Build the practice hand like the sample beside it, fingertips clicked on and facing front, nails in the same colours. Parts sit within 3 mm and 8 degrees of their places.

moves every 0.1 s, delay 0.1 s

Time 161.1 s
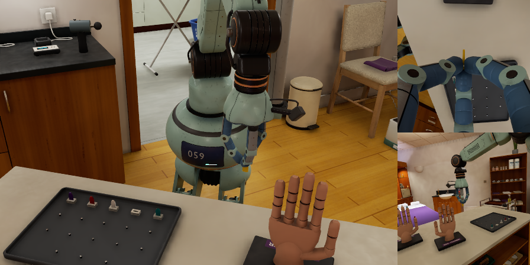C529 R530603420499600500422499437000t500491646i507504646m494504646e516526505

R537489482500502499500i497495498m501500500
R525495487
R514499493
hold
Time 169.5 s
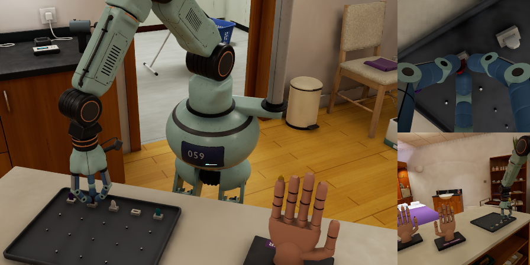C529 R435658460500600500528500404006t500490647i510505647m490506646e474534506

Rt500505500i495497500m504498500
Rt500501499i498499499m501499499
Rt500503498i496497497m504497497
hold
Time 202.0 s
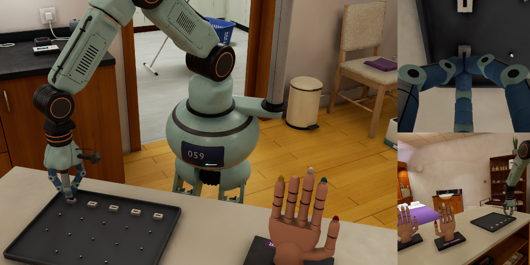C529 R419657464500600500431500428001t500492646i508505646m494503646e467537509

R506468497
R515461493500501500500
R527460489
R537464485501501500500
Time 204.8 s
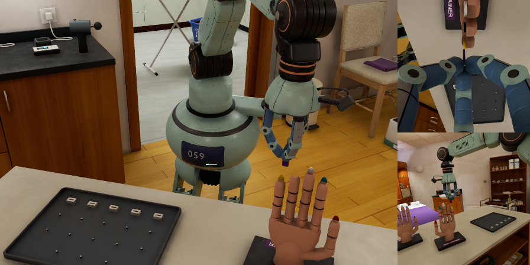C529 R545595413498600500422499438001t500492646i508505646m494503647e525534496

hold
hold
hold
R501504503495499503500
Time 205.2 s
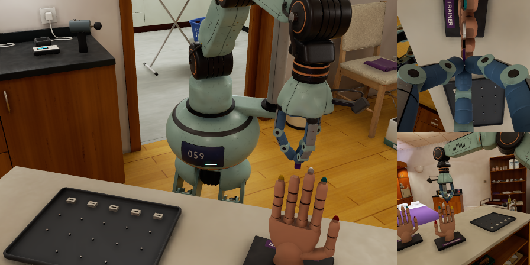C529 R548595412499600500422499438001t500492646i508505646m494503647e525535496

R503508506491499506500
R503509506493499505500
R501509502496500503500
R499508498498500501500
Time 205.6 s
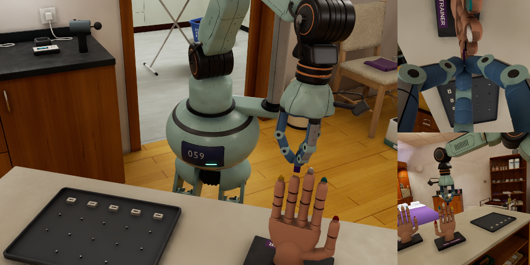C529 R548599414492599490423488438001t500492646i508505646m494504647e526530501

R499506497
R499504498499500500500
R499503499
R499503499502500499500
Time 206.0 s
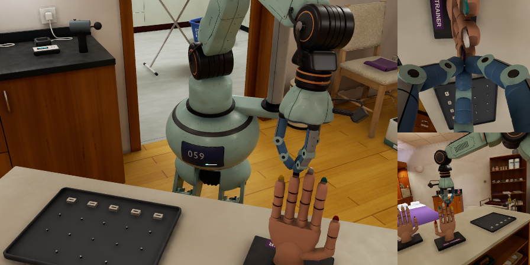C529 R548601413492599489423487438001t500492646i508505646m494503647e526530501

R499504498505500498500
R499505497506500498500
R500505498507500497500
hold
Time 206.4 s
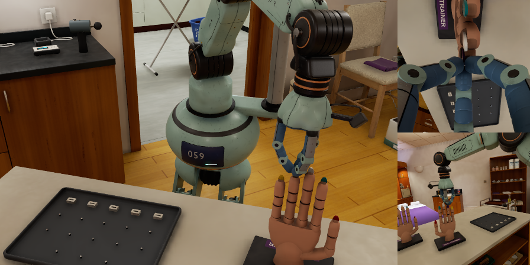C529 R548603412495600497422494437001t500492646i508505646m494504647e526534497

hold
hold
hold
Rt500502499i497498498m503498498
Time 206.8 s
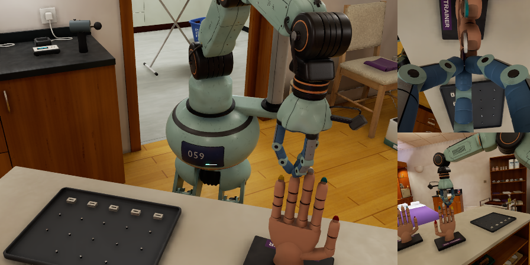C529 R548603412496600498422496437001t500492646i508505646m494504647e526534496

R500499500t500501500i499499500m501499500
Rt500499500i501501500m499501500
R500498500t500497500i503502500m497502500
R499493501t500495500i505503500m496503500
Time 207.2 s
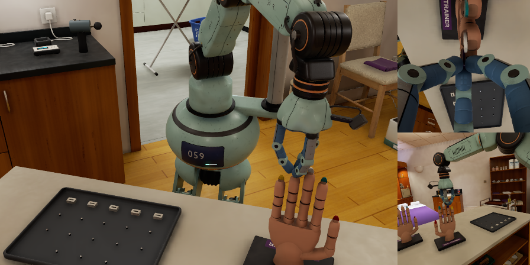C529 R548602412496600498422496437005t500490646i510506646m492505647e526534496

R498487504t500484500i513508500m485508500
R497479512501500499500t500486500i511506500m487508500
R495472522m490506500
R491471533500500498500t500497500
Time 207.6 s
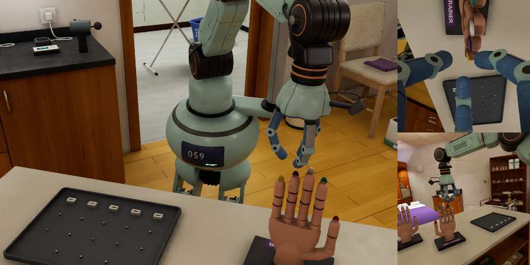C529 R546594417497600499422497437032t500476647i520512646m480512647e524530501

R490473540500500498500
R489478541501500498500
R490485537
R493493527
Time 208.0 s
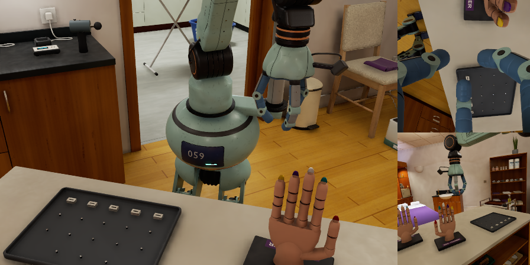C529 R541584436500600499422499437034t500475647i522512646m479513647e518518518

R496498517
R499500507
R500500502501500499500
hold
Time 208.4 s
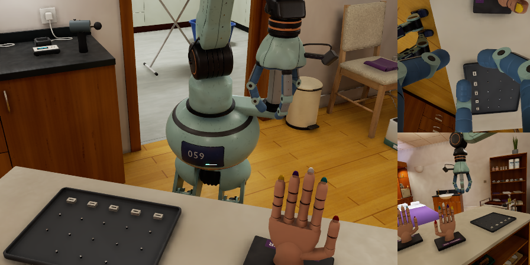C529 R541584439500600499422500437034t500475647i522512646m479513647e517516522

hold
hold
hold
hold
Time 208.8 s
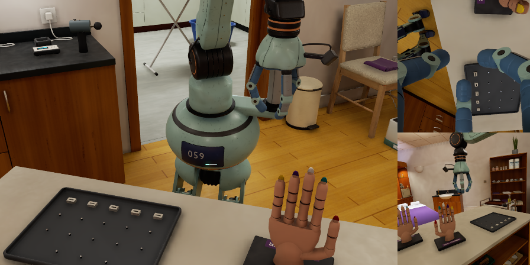C529 R541584439500600500422500437034t500475647i522512646m479513647e517516522

hold
hold
hold
hold
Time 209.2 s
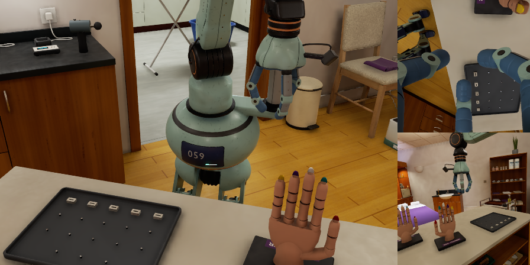C529 R541584439500600500422500437034t500475647i522512646m479513647e517516522

done
